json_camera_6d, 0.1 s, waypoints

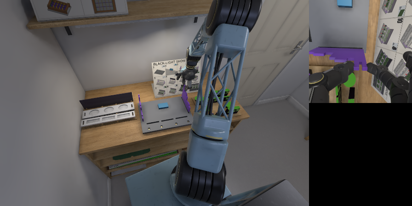R 238 -133 1087, -1 62 79, -19 -78 60, 22, tips 0 -24 175, 30 96 176, 0 21 177, -30 95 176. Base. Camera 1780, 0 -64 -77
{"arm": {"position": [0.238, -0.133, 1.087], "rotation": [-0.981, 0.143, -0.130, -0.193, -0.775, 0.602], "gripper": 0.022, "thumb": [0.000, -0.024, 0.175], "index": [0.030, 0.096, 0.176], "middle": [0.000, 0.021, 0.177], "ring": [-0.030, 0.095, 0.176]}, "base": [0.000, 0.000, 0.000]}

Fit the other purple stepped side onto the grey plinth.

{"arm": {"position": [0.238, -0.134, 1.087], "rotation": [-0.981, 0.143, -0.130, -0.193, -0.774, 0.603], "gripper": 0.007, "thumb": [0.000, 0.010, 0.158], "index": [0.030, 0.096, 0.176], "middle": [0.000, -0.029, 0.146], "ring": [-0.030, 0.095, 0.176]}, "base": [0.000, 0.000, 0.001]}
